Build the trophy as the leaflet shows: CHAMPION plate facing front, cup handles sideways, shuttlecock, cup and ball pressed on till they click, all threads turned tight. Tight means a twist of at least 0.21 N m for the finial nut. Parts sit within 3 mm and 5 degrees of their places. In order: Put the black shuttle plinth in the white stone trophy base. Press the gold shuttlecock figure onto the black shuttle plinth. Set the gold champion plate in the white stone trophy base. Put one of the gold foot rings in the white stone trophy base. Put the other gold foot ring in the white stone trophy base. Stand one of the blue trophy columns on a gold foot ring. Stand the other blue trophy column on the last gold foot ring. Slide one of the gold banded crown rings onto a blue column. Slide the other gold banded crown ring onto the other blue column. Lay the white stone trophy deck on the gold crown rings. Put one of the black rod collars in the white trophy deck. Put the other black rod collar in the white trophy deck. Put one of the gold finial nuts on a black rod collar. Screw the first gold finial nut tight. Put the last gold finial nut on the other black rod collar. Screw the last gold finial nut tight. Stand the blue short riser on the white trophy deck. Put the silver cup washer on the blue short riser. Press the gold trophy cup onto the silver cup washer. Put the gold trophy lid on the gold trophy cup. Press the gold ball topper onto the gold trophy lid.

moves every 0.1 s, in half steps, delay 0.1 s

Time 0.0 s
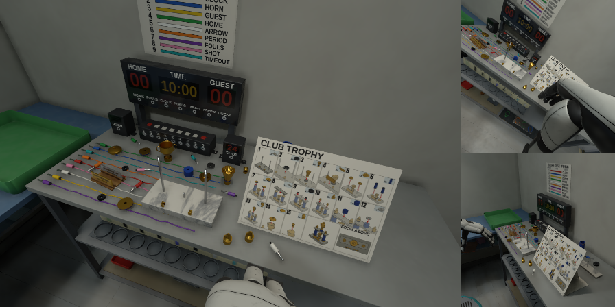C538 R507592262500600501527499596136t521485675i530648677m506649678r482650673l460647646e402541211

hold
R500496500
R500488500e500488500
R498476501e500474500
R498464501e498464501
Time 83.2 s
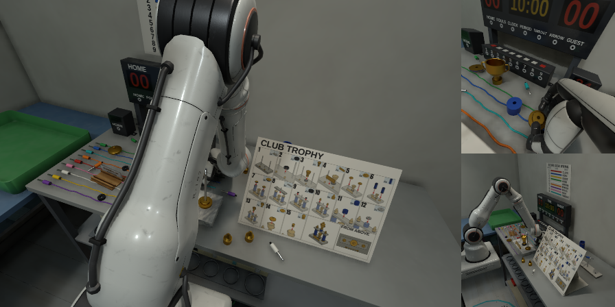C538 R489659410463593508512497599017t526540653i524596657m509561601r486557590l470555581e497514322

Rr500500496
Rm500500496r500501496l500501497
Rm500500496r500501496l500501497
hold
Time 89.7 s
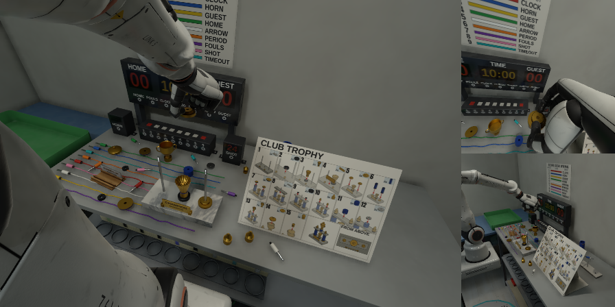C538 R475580400473592527566497575013t525542655i525589657m509564589r486561580l469559573e481495255

R470474473499542498500
R466480470498542501500
R466486469498542501500
R465492467498542501500
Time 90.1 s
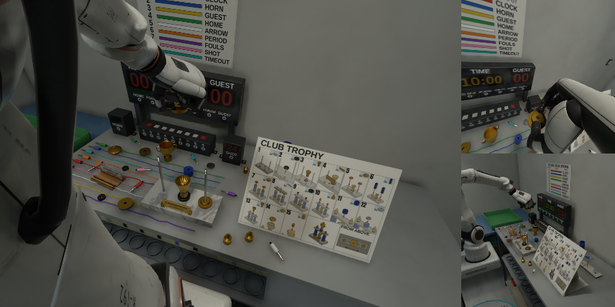C538 R469575394483592535586496550013t525542654i525589657m509564589r486561580l469559573e484495255

R463498467496540501500t501507497i500495498r499501499l501500499
R463504467496542500500
R466516470496542500500
R470526473496542501500
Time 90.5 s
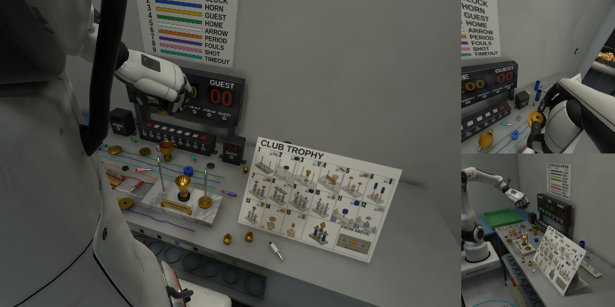C538 R462573387496592539598496520013t526543654i525589657m509564589r485561579l469559572e483494263

R474534478496540501500
R477540481496542501500
R482544483496542501500
R487546488496542501500
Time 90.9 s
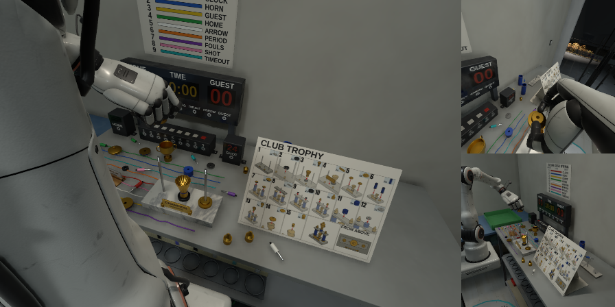C538 R457579383508592538599497488013t526543654i525589657m509564589r485561579l469559572e475495276

R490546491499542503500
R493548492499542503500
R495546493496542501500
R497546497498542501500
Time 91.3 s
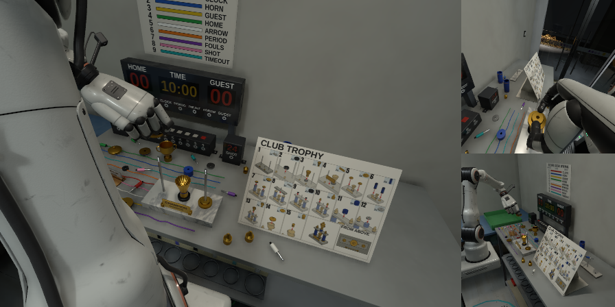C538 R455589381519592534590497456013t526543654i525589657m509564589r485561579l469559572e466498289

R497548499499542503500
R499546498499538503500
R499542498499524503500
R501536497501510502500
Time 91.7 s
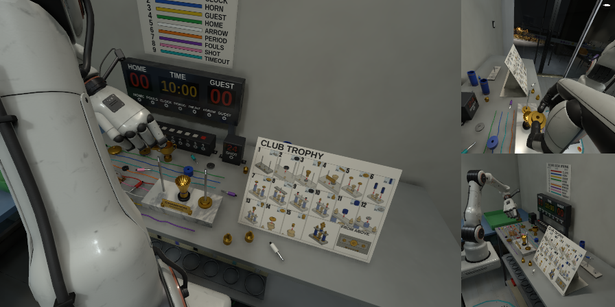C538 R454600380529592526572497430013t526543654i525589657m509564589r485561579l469559572e459503302

R503520497501502502500
R501504497
hold
Rt501505498i501496498
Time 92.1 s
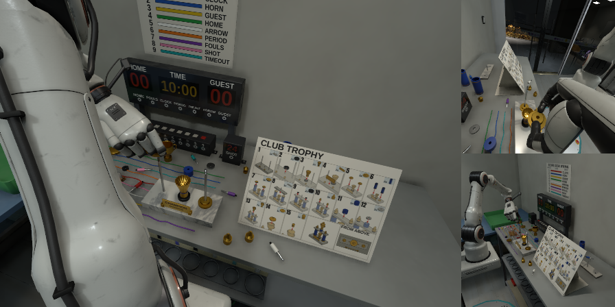C538 R454605380529592524568497427013t526543654i525589657m509564589r485561579l469559572e458505305

R502500499500500500500t500503499i500497499m500500502r500499501l501499502
R502508499499502496500m500499503r500499503l501499503
R500516500498502494500m500499504r500499504l501499503
R499518498m500499503r500499503l501499503
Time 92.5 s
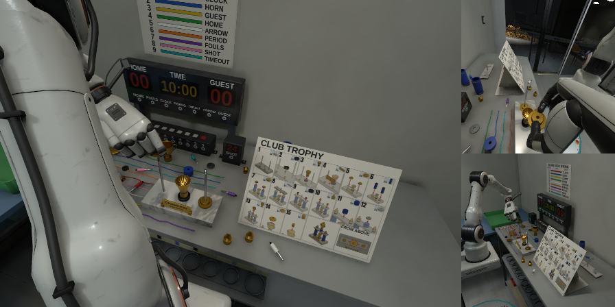C538 R454606380530592524568496427012t526543654i525589657m509564591r485560581l469559573e457506306

R501514497
R503510497
R503510497
R502510499
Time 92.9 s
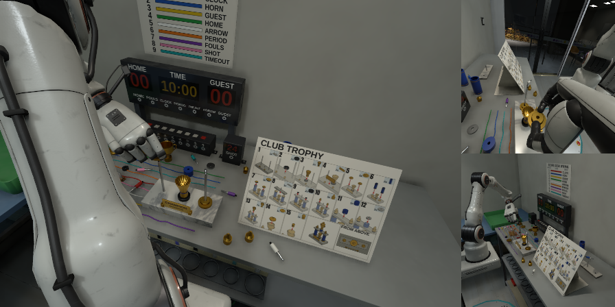C538 R454609380532592523567495426012t526543654i525589657m509563594r486559584l469558576e456507308

R502508499
R501504497
hold
hold
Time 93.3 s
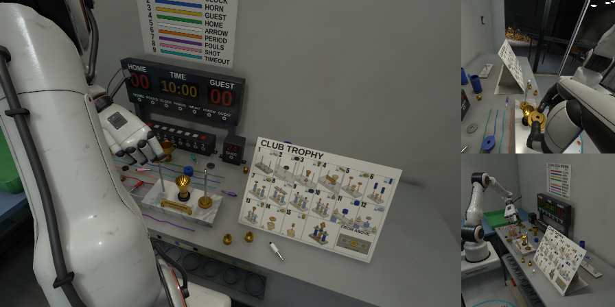C538 R454611380532592523567495426012t526543654i525589657m509563594r486559584l469558576e455508309

R502500499
R502508499
R501520497
R501530497
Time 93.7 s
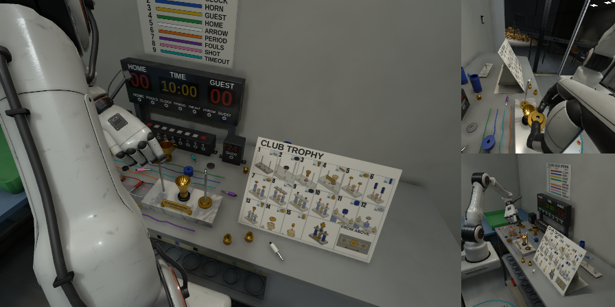C538 R454613380532592523567495426012t526543654i525589657m509563594r486559584l469558576e455508309

R501536497
R501544497m500500501
R503552497
R503560497t501504499i501496498m500500499r500500499l501500499
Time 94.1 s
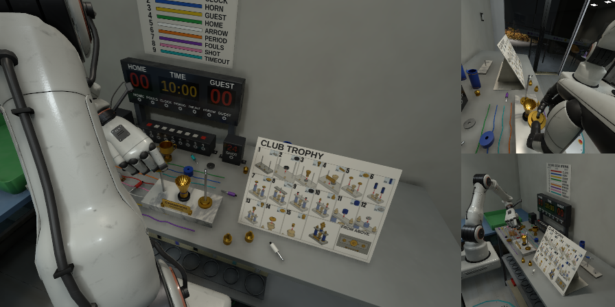C538 R454622380532592523567495426012t526543654i525589657m509563594r486559584l469558576e453510312

R501564497m500501497r500501498l500501498
R502562499t501505498i501495498r500501497l500501497
R501562497t500506498m500501497r500501497
R501556497499500503500i501494498r500501497l500501498
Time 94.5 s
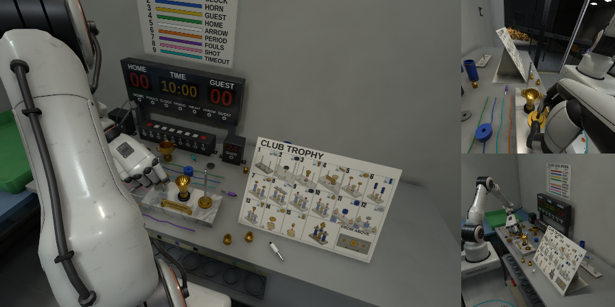C538 R454637380533592523567494426012t526543655i525589657m509563592r486560582l469558574e449516318

R501550497t500507498m500500498
R502540499
R501532497
R501524497
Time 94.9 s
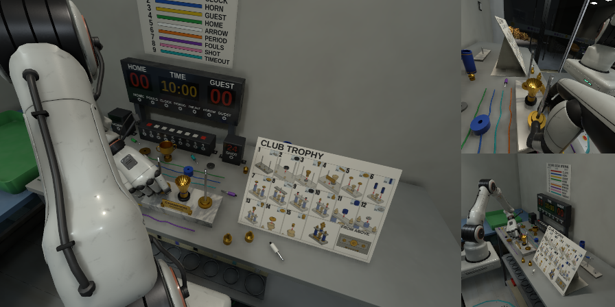C538 R454648380532592522567494426012t526543655i525589657m509564589r486561580l468559572e447521323

R501516497
R501508497t500506497
Rt500505498i501495498
hold
Rt500507498i500494498
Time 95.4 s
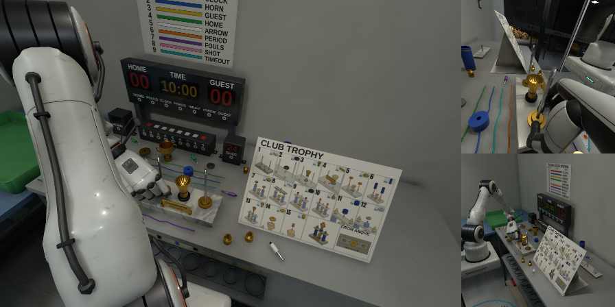C538 R454651380532592522567495426012t526543655i525589657m509564589r486561580l468559572e446523324

Rt500505498i500495498
Rt500502499i500498499
Rt500499500i501500500
R502500499t500498500i500501500
R502498499t500497500i500503500
Rt500497500
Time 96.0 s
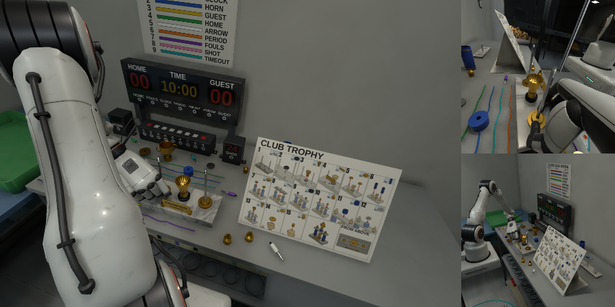C538 R454651380532592522567495426013t526542655i525589656m509564589r486561580l468559572e446523324

R501494497t500496500i500505500m500500501r500500501l500500501
R501478497t499498500i499504500m500499505r500498503l500499502
R501460497m500499508r500496505l502496504
R502442499t498500500m500500508r500498508l501498504
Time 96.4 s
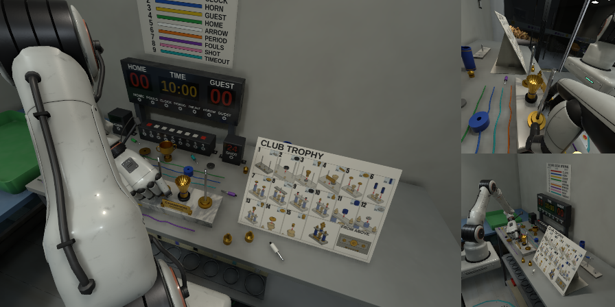C538 R454649380532592522567495426020t526538655i525594656m509563591r486560581l468559573e446522324

R502430499m500500509r500499506l501498508
R501418497m500499507r500500504
R501408497m500499506r500500503l501499505
R501406497r500500503l501500503
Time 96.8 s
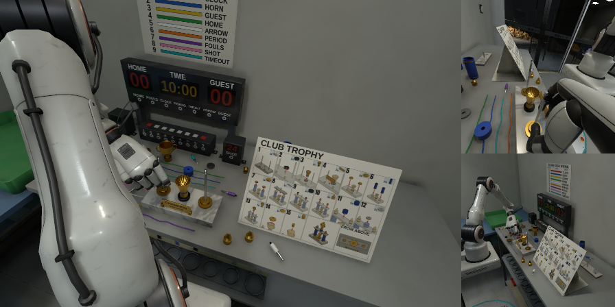C538 R454634380531592522568495426020t524538655i524595656m509562602r486558588l469556581e450515317

R502406499r500500503
R502414499r500500503
R502422499l500500501
R502436499r500500502
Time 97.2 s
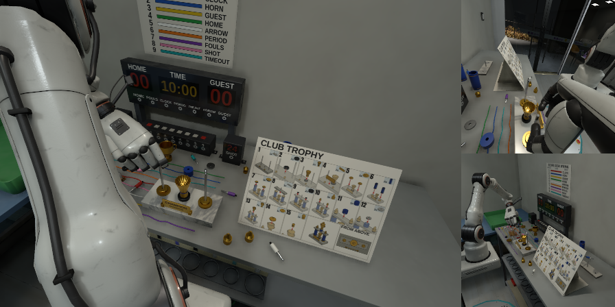C538 R454614380530593523568496427019t524538655i524596656m509562605r486557592l470556584e455508309

R502448499
R501470497
hold
hold
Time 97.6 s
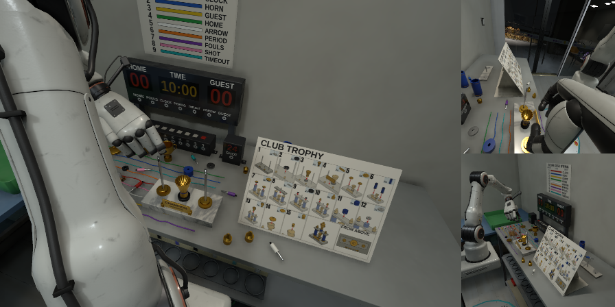C538 R454603380531592522567495426019t524538655i524596656m509562605r486557594l469555585e457505306

R502500499
hold
hold
R504498499
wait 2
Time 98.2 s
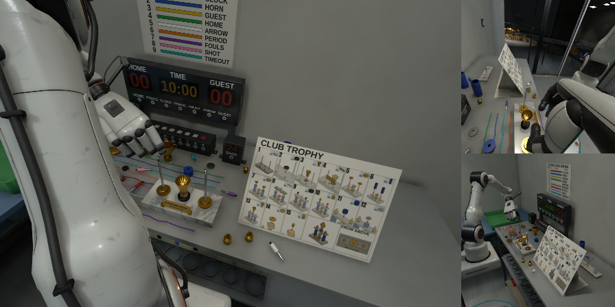C538 R454603380532592522567495426019t524538655i524596656m509562605r486557594l469555585e457506306

hold
B500497500
B500486500
B499472500
